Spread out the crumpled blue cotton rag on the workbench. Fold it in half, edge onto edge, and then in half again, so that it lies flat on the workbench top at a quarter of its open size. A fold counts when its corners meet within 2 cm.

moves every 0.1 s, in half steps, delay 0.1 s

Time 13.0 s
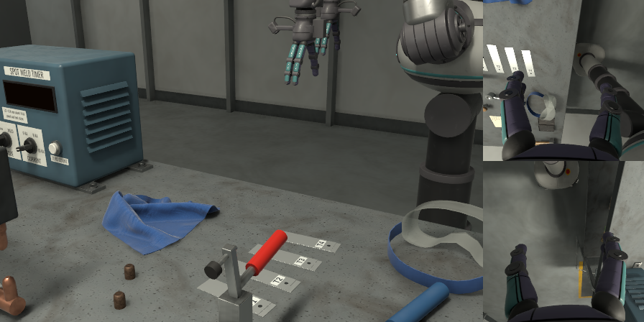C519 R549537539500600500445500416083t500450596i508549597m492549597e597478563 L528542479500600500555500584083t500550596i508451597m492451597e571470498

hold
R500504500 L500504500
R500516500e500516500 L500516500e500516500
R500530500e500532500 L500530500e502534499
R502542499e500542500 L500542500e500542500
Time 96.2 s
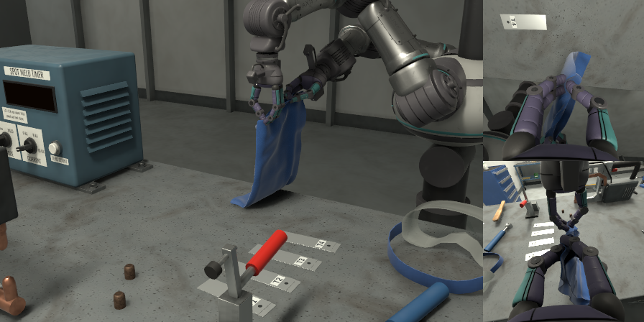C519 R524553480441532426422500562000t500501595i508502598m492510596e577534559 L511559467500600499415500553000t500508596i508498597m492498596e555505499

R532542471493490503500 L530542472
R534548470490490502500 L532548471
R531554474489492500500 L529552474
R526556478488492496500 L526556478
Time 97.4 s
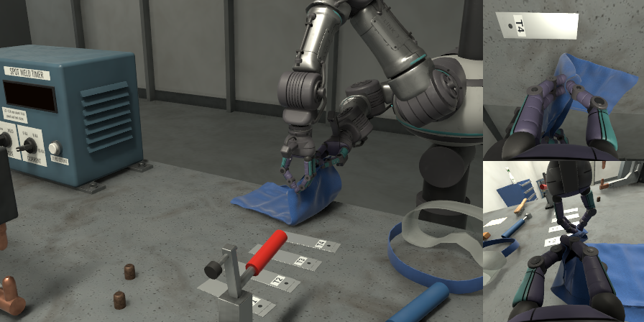C519 R537581468451521415416514552000t500501595i508502598m492510596e576571557 L524587456500600501415500553000t500508596i508498597m492498596e548505488

hold
hold
R493496509504506499500 L492496507
R484492519510512498500 L485492516500502500500
R476488526515518501500 L481490522
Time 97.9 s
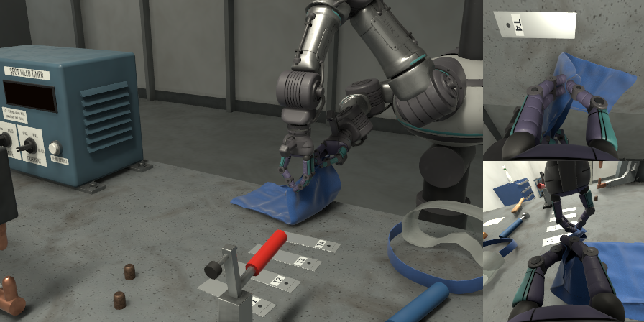C519 R535581470448524418418512556000t500501595i508502598m492510596e576569558 L522586458500600501416500554000t500508596i508498597m492498596e548506490

R471488530517522500500 L476490526497502499500
R466494536512516491500e495474510 L473494529
R464500541504508482500 L471498532500502500500
R463506544495502474500 L470504535
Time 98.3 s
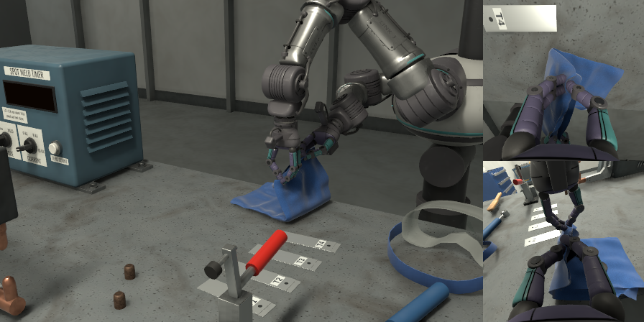C519 R529579477441533427425511565000t500501595i508502598m492510596e575564559 L517585463500600499416501554000t500508596i508498597m492498596e548507494

R462512542490500472500 L470506535
R467518538490498474500 L473510531
R473522531491496476500 L476514526
R471516530490498480500e499414458 L479516523
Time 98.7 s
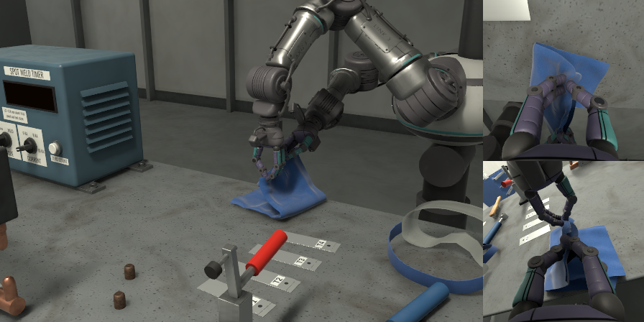C519 R521584486450540423429531563000t500501595i508502598m492510596e574549561 L510587471500600500416500555000t500508596i508498597m492499596e545512499

R474512527492500484500e501456470 L484514519
R484516519494498485500e500506494 L487512516
R485518518496496484500e496526501 L488512515
R484522519494498485500e498528501 L486516514
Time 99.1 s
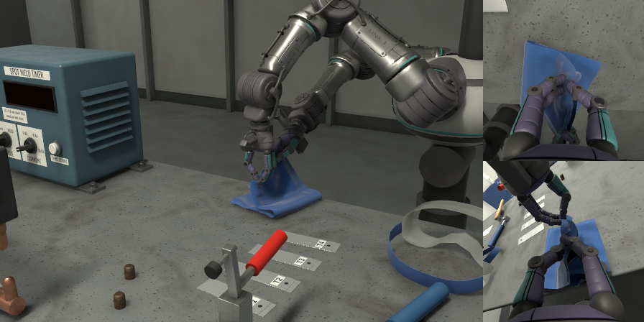C519 R516587491456542421432542560000t500501595i508502598m492511596e574546558 L507590475500600500416500555000t500508596i508498597m492499596e544515501

R485528516493500488500e498536501 L483522513
R487530516491500488500e498546501 L484524514e490512502
R487530516490500491500e500548500 L488524513e487520505
R490524512493500492500e499544496 L490520508
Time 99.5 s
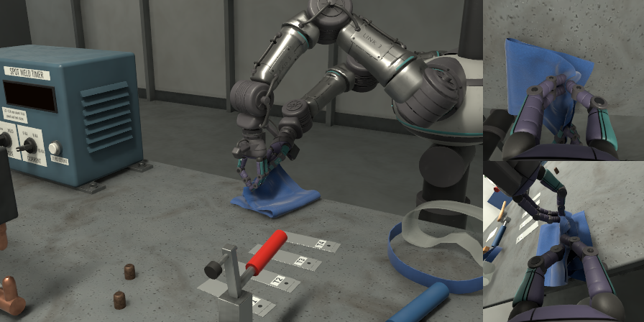C519 R513592494459541419436550558000t500501595i508502598m492511596e573552558 L504595478500600500416500555000t500508596i508498597m492499596e541517501

R493518509495500493500e504532499 L492514507
R496512506 L495508504
R499504503497500499500
R500500500 L500500500
